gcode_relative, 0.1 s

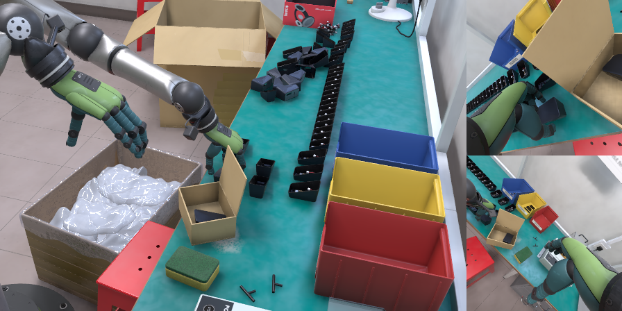R 582 -167 314, 0 0 -100, 99 17 0, 96, tips 15 -12 123, 21 106 124, 4 106 125, -13 107 122, -28 104 102. L 721 169 37, -8 4 -100, -98 -16 7, 33, tips 15 -14 124, 15 -80 126, 6 -43 74, -10 -40 66, -21 -39 59. Camera 912 -800 768, -14 81 -57, 98 20 4

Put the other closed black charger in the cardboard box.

T2 G91 G1 X0.2 Y-0.4 Z-1.4
